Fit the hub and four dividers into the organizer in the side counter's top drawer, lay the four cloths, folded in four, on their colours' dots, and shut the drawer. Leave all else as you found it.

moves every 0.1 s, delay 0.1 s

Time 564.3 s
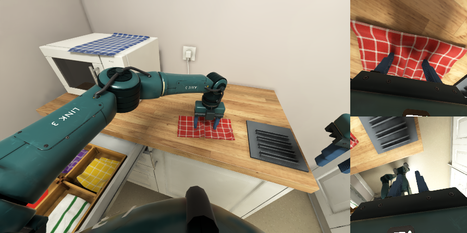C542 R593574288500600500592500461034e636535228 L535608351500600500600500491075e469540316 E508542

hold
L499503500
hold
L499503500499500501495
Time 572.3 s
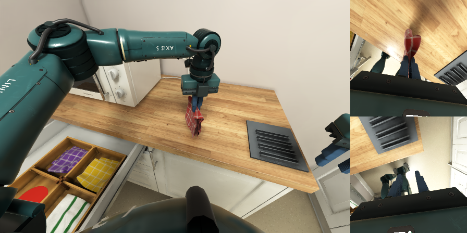C542 R593574287500600500592500461034e636535228 L521576342500600499599500512004e449520317 E508542

L500500500
hold
hold
hold
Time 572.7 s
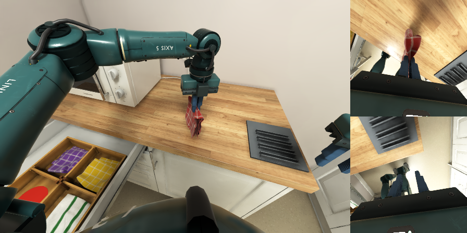C542 R593574287500600500592500461034e636535228 L521576342500600499599500512004e449520317 E508542

hold
hold
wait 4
B500500501
B501499507
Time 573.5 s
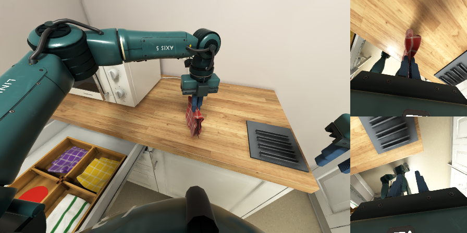C542 R593574287500600500592500461034e636535228 L521576342500600499599500512004e449520317 E508542

B503497518
B505495531
B507493543
B508492553
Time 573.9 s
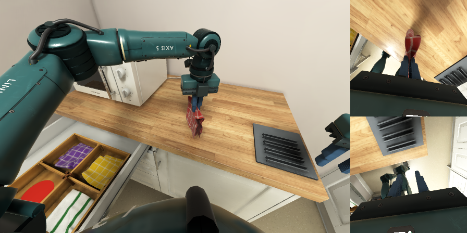C542 R593574288500600500592500461034e636535228 L521576342500600499599500512004e449520317 E508542

B510490562
B511489569
B512489574
B513489578
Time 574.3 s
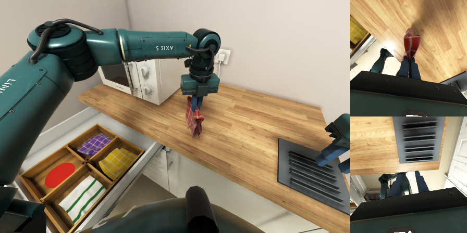C542 R593574288500600500592500461034e635535224 L521576342500600499599500512004e451520318 E508542

B513488578
B512488577
B511489573
B511490570
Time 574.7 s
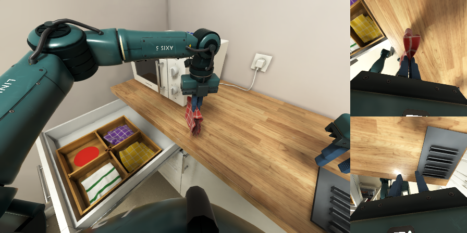C542 R593574287500600500592500461034e635535224 L520576342500600499599500512004e451520318 E508542

B510491563
B509492553
B507493542
B505495531
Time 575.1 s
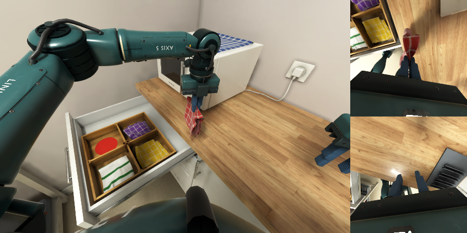C542 R593574287500600500592500461034e635535226 L521576342500600499599500512004e450520318 E508542

B502497518
B501499507
hold
hold
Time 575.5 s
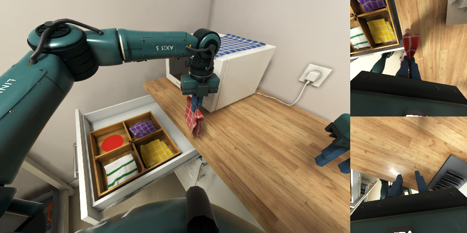C542 R593574288500600500592500461034e636535228 L521576342500600499599500512004e449520317 E508542

hold
hold
hold
hold
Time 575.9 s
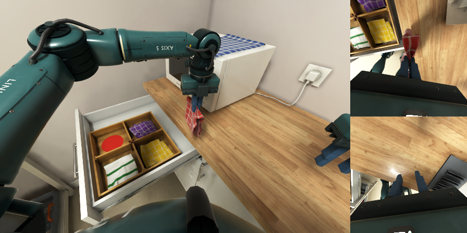C542 R593574288500600500592500461034e636535228 L521576342500600499599500512004e449520317 E508542

hold
hold
hold
hold
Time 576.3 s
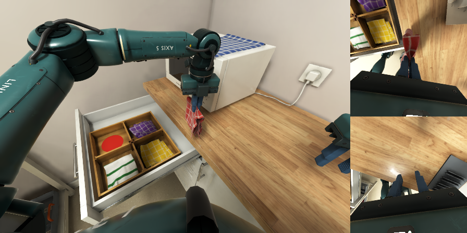C542 R593574287500600500592500461034e636535228 L521576342500600499599500512004e449520317 E508542

hold
hold
hold
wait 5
L489500500500499500500
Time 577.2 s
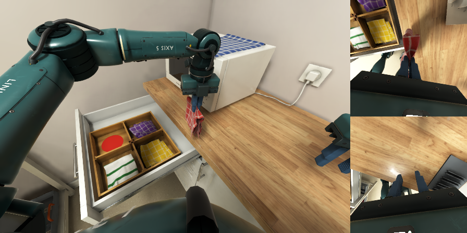C542 R593574287500600500592500461034e636535228 L521576342500600499599500512004e449520317 E508542

L478501501500497500500
L465501502500496500500
L457501503500495500500
L454501503500495500500
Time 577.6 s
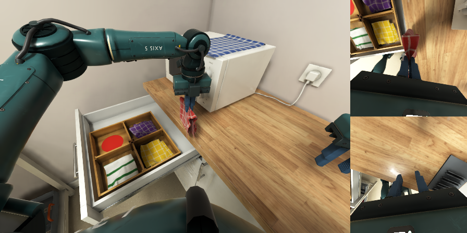C542 R593574287500600500592500461034e636535228 L510577343500600500599500516004e436520317 E508542

L453501503500494500500
L454501502500494501500
L453501502500495501500e463499488
L454501503499495500500e463500486
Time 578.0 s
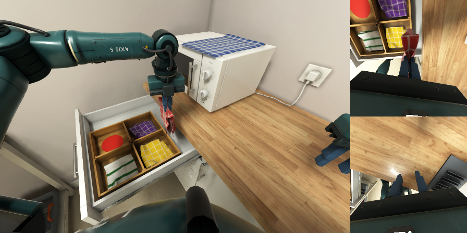C542 R593574287500600500592500461034e636535228 L492577344500600500597500523004e423521314 E508542

L453501503499494500500
L453502503500494500500
L454502502500495501500
L454502502500495501500
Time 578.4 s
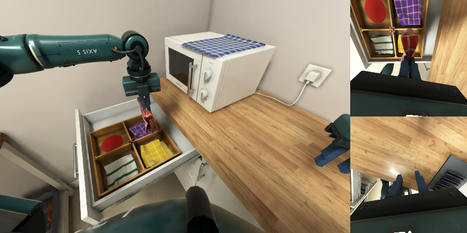C542 R593574287500600500592500461034e636535228 L470578345501600500595499531004e403523306 E508542

L453503501500495501500
L453505498500496500500
L454506497500496500500e472505475
L454507496500496501500
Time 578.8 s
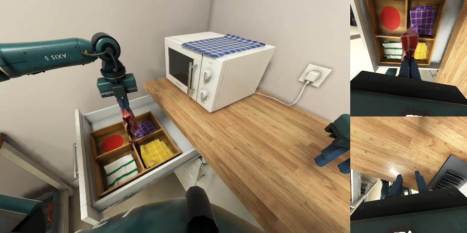C542 R593574287500600500592500461034e636535228 L450580345501600500593499537004e390526296 E508542

L454507496500496501500
L454507496500496500500
L454508495499496500500
L455507495500496501500
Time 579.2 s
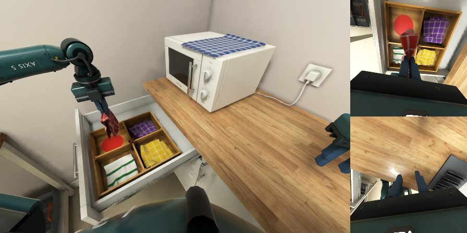C542 R593574287500600500592500461034e636535228 L431582344501600500590499543004e381530285 E508542

L454507496500496501500
L454507496500496500500
L454508496500496500500
L455507496500496501500
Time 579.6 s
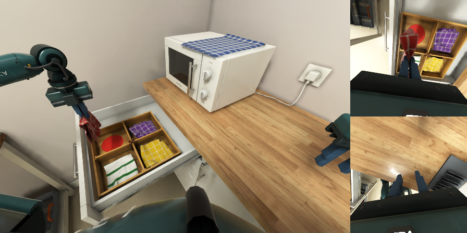C542 R593574288500600500592500461034e636535228 L411586342501600500588499548004e374535274 E508542

L455508496500496501500
L462517493
L469526490500499500500
L480525490
